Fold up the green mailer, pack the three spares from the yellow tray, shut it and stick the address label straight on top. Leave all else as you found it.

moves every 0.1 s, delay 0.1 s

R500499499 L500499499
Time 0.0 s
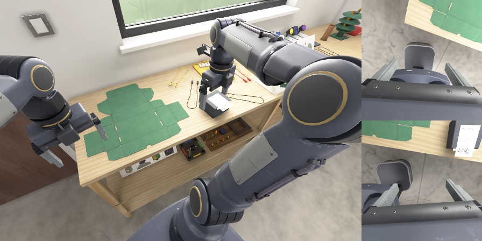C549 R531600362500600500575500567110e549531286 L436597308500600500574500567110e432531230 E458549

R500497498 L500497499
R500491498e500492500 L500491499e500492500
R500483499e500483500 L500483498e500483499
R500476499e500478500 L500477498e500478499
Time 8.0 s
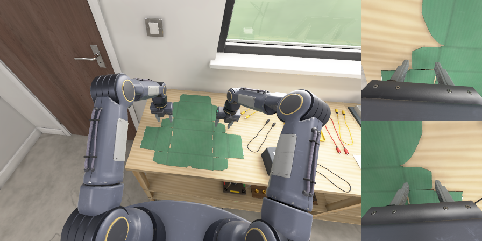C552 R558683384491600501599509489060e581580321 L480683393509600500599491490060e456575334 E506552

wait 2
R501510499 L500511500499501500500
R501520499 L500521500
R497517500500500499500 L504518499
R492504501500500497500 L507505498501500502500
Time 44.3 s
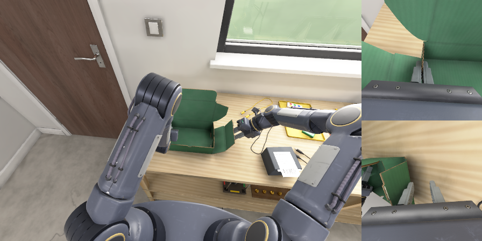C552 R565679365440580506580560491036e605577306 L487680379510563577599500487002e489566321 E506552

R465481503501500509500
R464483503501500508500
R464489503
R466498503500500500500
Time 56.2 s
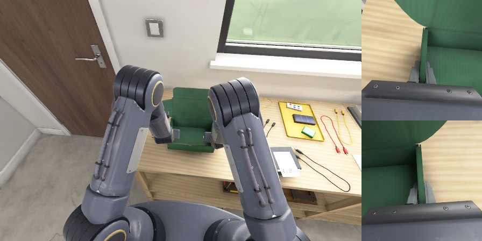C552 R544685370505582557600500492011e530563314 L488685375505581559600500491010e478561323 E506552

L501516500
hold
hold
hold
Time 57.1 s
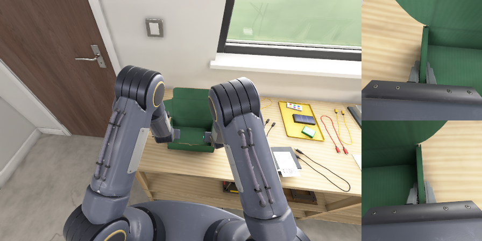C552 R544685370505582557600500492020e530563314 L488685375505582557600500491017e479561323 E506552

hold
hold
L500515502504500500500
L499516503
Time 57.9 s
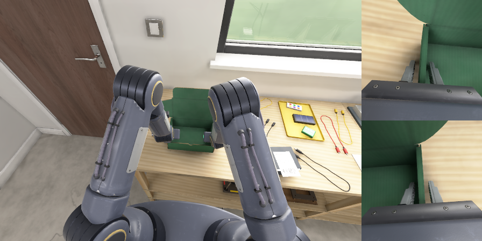C552 R544685370505582556600500492030e530563314 L488686375505583555600499491030e478561323 E506552

R501456493494501501500 L498460493498500501500
R498449481486500502500 L498448480489500502500
R497453473480500502500 L499450471481500502500
R497455471476500502500 L499451468475500502500
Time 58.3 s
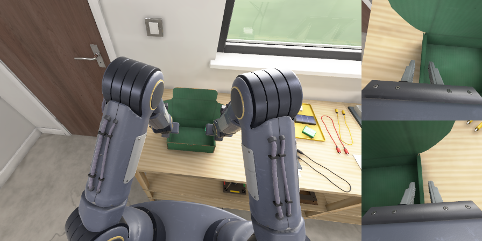C552 R544667363504590543600500491030e538548302 L487669369504589544600500491030e481549310 E506552

R497466475479499502500 L498462473478500502500
R498481486487499501500 L498479484487500501500
hold
R499500500
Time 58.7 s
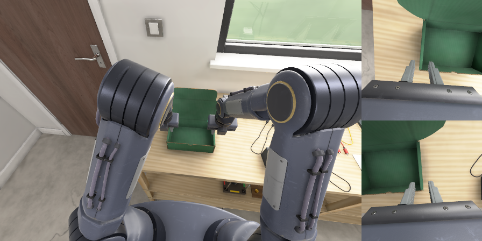C552 R543656356502598520600500491030e548539292 L486657360502598522600500491030e486541295 E506552

hold
hold
hold
R500501498 L500500497
hold
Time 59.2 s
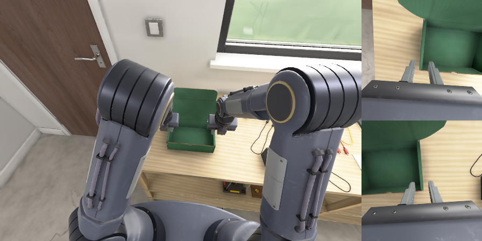C552 R543656356502598520600500491030e548539292 L486657360502598521600500491030e486542295 E506552

hold
hold
B499498502
B497493510
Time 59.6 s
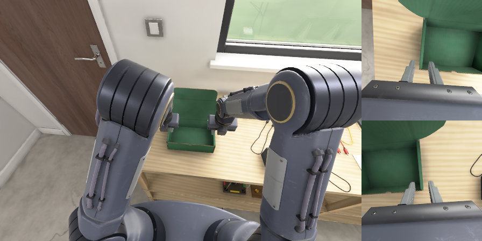C552 R543656355502598520600500491030e548539292 L486657360502598521600500491030e486541294 E506552

B493484522
B488474535
R501499498 B484465547
B482459557
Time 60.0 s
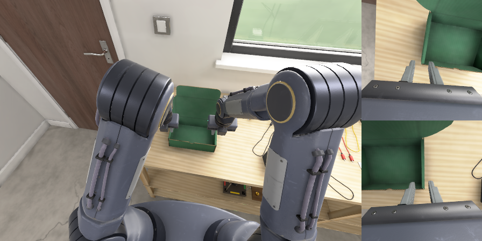C552 R544656355502598520600499491030e549539291 L487657359502598521600499491030e487541293 E506552

B481453565
B479449571
B477444576
B477443577
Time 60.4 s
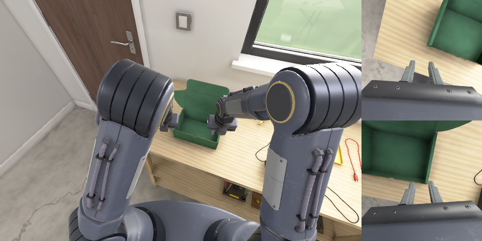C552 R543656355502598520600500491030e547539292 L486657360502598521600500491030e485541296 E506552

B477443577
B478446574
B480450569
B481454565
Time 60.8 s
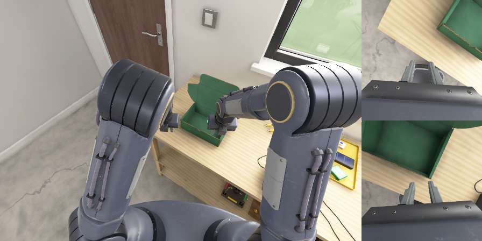C552 R543656356502598520600500491030e547539293 L486657360502598521600500491030e485541297 E506552

B483460556
B485467546
B489476533
B493485521
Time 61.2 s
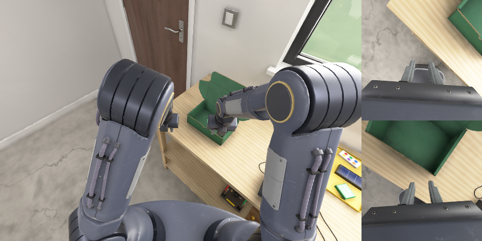C552 R543656356502598520600500491030e547539293 L486657360502598521600500491030e485542296 E506552

B497493509
hold
hold
hold
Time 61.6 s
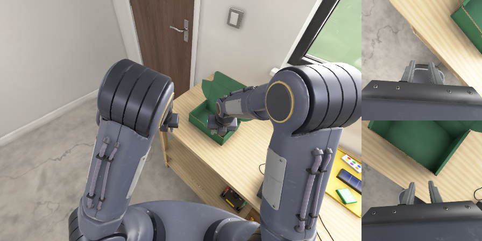C552 R543656356502598520600500491030e548539292 L486657360502598521600500491030e486542295 E506552

hold
hold
hold
R525501488499507500540 L477498484
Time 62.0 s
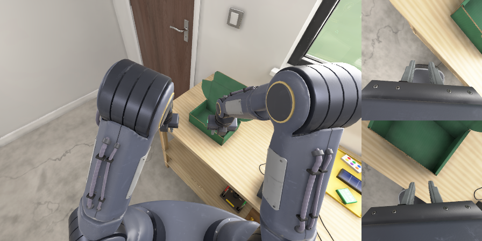C552 R543656355502598520600500491030e548539292 L486657360502598521600500491030e486541294 E506552

R550502476498515501500 L454497470499500500500
R561502470498518501500 L444497462
R562502470497518501500 L444497462499501500500
R560502471497518501500 L446497464499501501500
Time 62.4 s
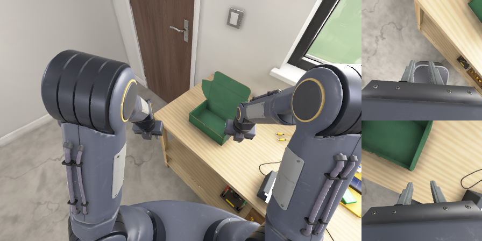C552 R560657348504598518597500474040e556537289 L471656350502598521600499491030e473536291 E506552

R559502470497518501500 L446497464498500501500
R559501468497518501500 L445497463
R558500467498518501500 L445498463
R558500465498518501500 L444498463499501501500
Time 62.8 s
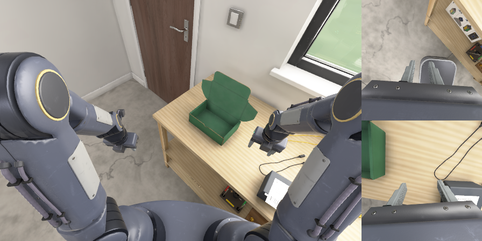C552 R589658334506599511585501447070e568536285 L445655333502598519600499490030e454530283 E506552

R556500465498518501500 L449497466498501501500e468498476
R557500466497518501500 L467498478e484499485
R558500468498517501500
R560500468498518502500 L498500499
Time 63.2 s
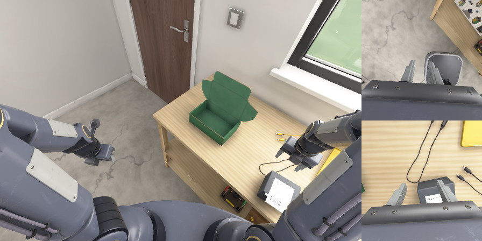C552 R614658320507600506568500426070e579536280 L428654322503598518599499489030e440529273 E506552

R560500469498518502500
R559499473499517502500
R560499475499517502500
R561500477499517502500
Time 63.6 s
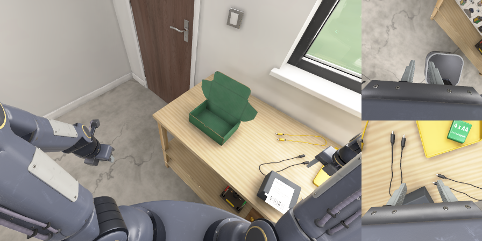C552 R640658307504600503546501411070e590541279 L428654322502598517599500489030e440529274 E506552

R562500479499517502500
R562500481499517502500
R559504483499517502500
R548523486500512501500
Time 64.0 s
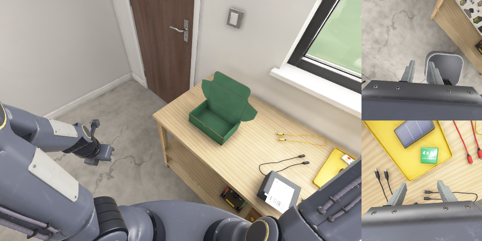C552 R666658299501600500522500402070e603551284 L428654322502598517599500490030e440529274 E506552

R531539491500505500500
R514530495e516526508
R504511499
hold
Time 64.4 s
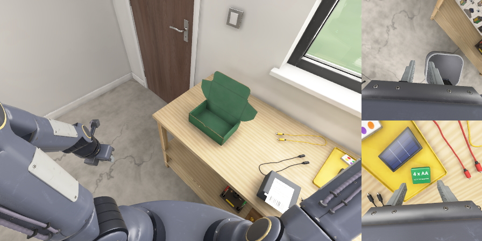C552 R678670295499600500514500401070e614566287 L428654322502598517599500490030e439529274 E506552

hold
hold
hold
L499499500
R498498500 L498499500
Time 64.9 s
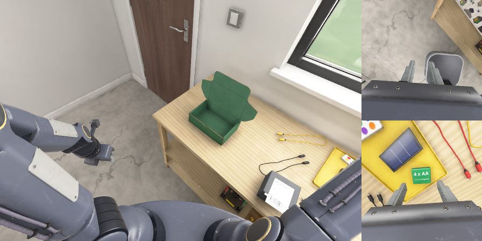C552 R678670296500600500515500401070e614567288 L428654322502598517599500490030e440529274 E506552

L498499500
hold
hold
hold
R500515499
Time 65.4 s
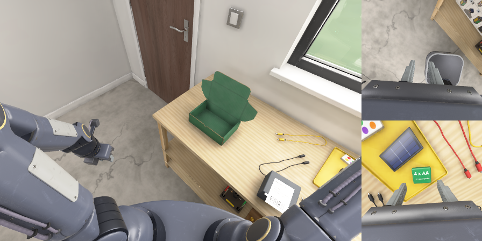C552 R678670296500600500515500401070e614566288 L427654322502598517599500490030e440529274 E506552

R501531498500501500500
R500536498
R500528499
R499521499
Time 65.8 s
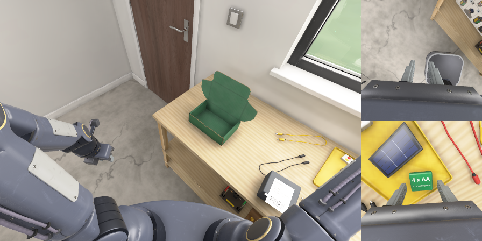C552 R678682296499600500514500401070e617572289 L427654322502598517599500490030e440529273 E506552

R499513499
R499506499
R499501500
hold
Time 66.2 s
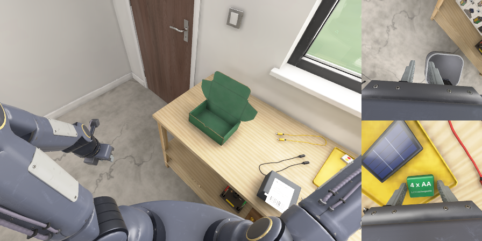C552 R678687296500600500514500401070e619577290 L427654322502598517599500490030e440529273 E506552

hold
R499499499500500500484
hold
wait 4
R499499499500500500494
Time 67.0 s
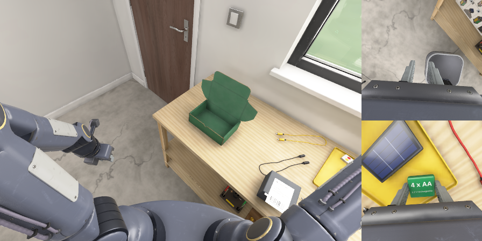C552 R678687296500600500514500401058e619577290 L427654322502598517599500490030e440529274 E506552

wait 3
R499491500
R499481500
R499459500
R495442500500499500500
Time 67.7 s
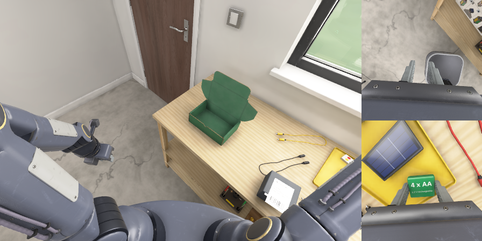C552 R678684296500600500514500401058e618575289 L427654322502598517599500490030e440529273 E506552

R481438504500496499500
R463449510500494500500
R448470515500492500500
R438487518500491501500
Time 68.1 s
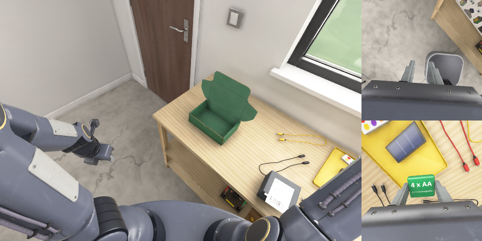C552 R670661298500600500518500402058e607557286 L427654322502598517599500490030e440529274 E506552

R435497520500491501500e466474498
R436499522500490500500
R436499526500490500500
R438499528500490500500
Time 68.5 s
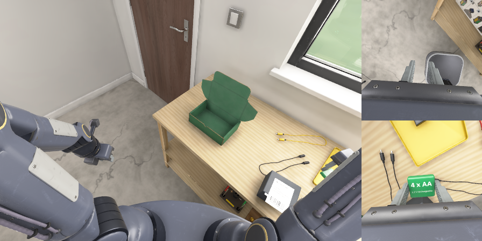C552 R644658307500600500532500405058e592544284 L428654322502598517599500490030e440529274 E506552

R440499530500490501500
R440499533500490501500
R441499536500491500500
R444499537500491500500
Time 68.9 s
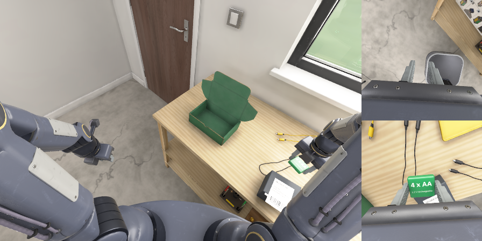C552 R617658320500600500546500411058e581540285 L428654322502598517599500490030e440529274 E506552

R444499539500490500500
R446499541500490501500
R447499543501490501500
R448500543501490500500
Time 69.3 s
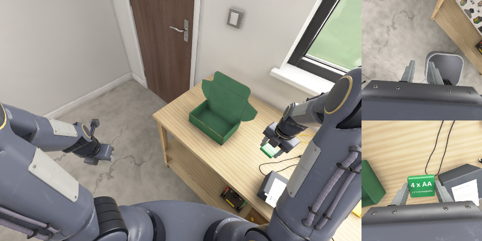C552 R597658335501600499556499417058e570540292 L428654322502598517599500490030e440529273 E506552

R449500544500491500500e469513524
R450499545500491500500
R452499547501493501500
R454500547501496501500
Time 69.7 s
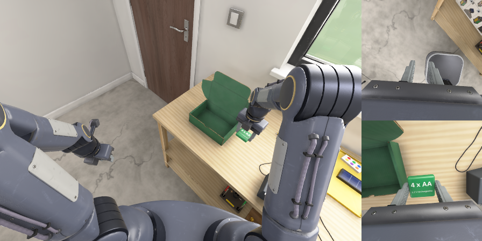C552 R571658356501600499569499428058e557546301 L428654322502598517599500490030e440529273 E506552

R457508545
R462515540
R478511523
R493503508
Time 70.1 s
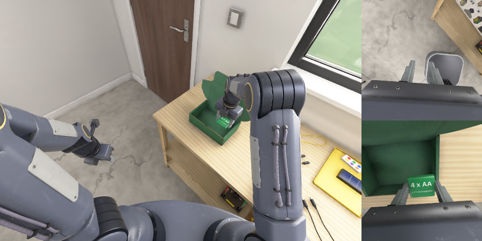C552 R553661375500600499572500430058e547557312 L428654322502598517599500490030e440529273 E506552

hold
R501499498
hold
hold
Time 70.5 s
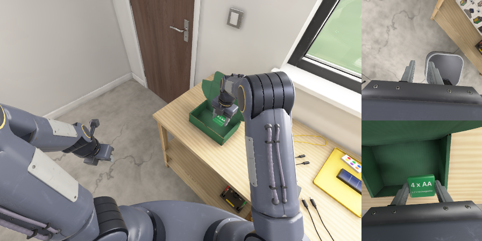C552 R551662378500600500571500430058e546559314 L428654322502598517599500490030e440529273 E506552

R502499499
R503499498
hold
R501499499
hold
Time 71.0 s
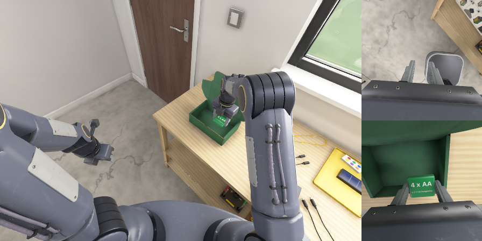C552 R551663377500600500571500430058e546558313 L428654322502598517599500490030e440529273 E506552

hold
R499522500
R497545500
R498551499
R499543499
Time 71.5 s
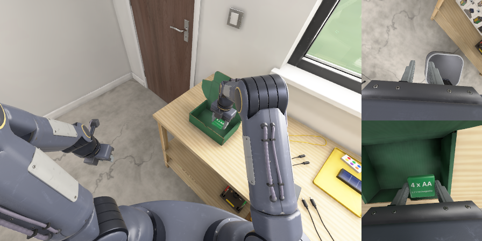C552 R551669378500600500572500430058e545564318 L428654322502598517599500490030e440529273 E506552

R500529499
R501519499
R501508499
hold
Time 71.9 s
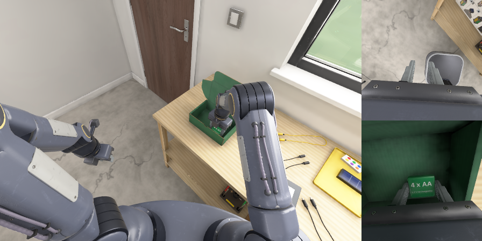C552 R550686378500600500571500430058e545572322 L428654322502598517599500490030e440529273 E506552

hold
hold
hold
R500499499500500500510
R500499499500500500507
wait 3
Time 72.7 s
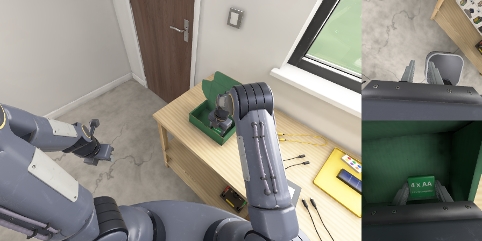C552 R550687378500600500571500430060e545573323 L428654322502598517599500490030e440529273 E506552

hold
R501484499
R501456499
R504437496
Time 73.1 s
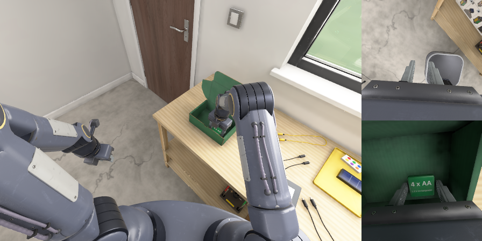C552 R550685378500600500571500430065e545571322 L428654322502599517599500490030e440529273 E506552

R510433489501501499500
R522450476502502497500e504460468
R536475461503503496500e508465469
R545492452503503496500
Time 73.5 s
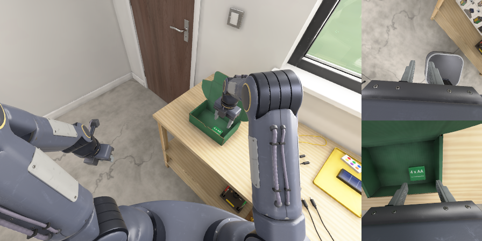C552 R555660373502600502570500429065e547554310 L428654322502598517599500490030e440529273 E506552

R549498450504503496500
R551500450504503495500
R552500451504503495500
R552499454503504495500
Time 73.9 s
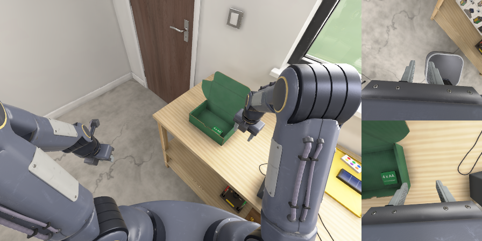C552 R575658352508599508567500426065e555542297 L428654322502598517599500490030e440529274 E506552

R554499456503504495500
R556500458503503495500
R559500458504503495500
R561499462504504495500
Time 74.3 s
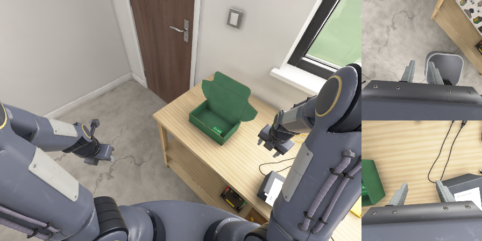C552 R598658334515598513563500423065e566537287 L428654322502598517599500490030e440529274 E506552

R562499468503504495500
R566500476503504495500
R568500485503503495500
R571499492504503495500
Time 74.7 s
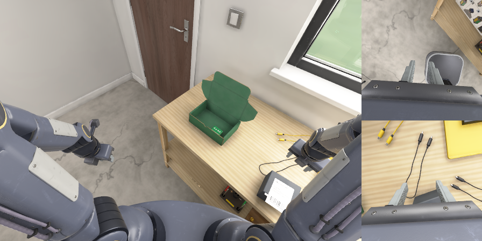C552 R621658321522596516560500420065e581537280 L428654322502598517599500490030e440529274 E506552

R570499500504503495500
R571499506503504494500
R571500511503504494500
R568499514504504494500
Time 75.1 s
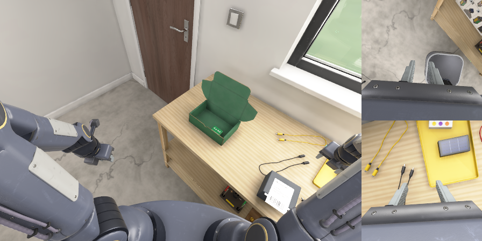C552 R656658320531593520555500417065e595544280 L428654322502598517599500490030e440529274 E506552

R569499515504504494500
R570499515504503495500
R568500515503503495500
R561511514503503495500
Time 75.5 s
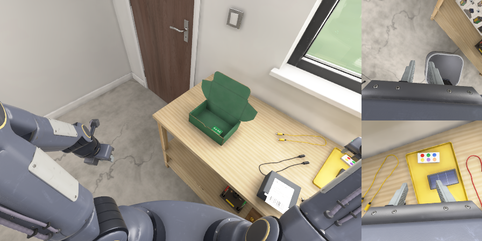C552 R685658327539589523551500414065e609557284 L427654322502598517599500490030e440529274 E506552

R545530512
R529534507501501498500
R512519503
hold
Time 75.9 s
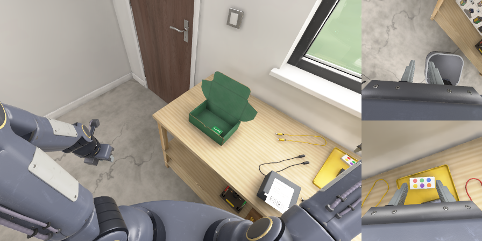C552 R705666331543587524549500413065e620577288 L427654322502598517599500490030e440529274 E506552

hold
R498499500
hold
hold
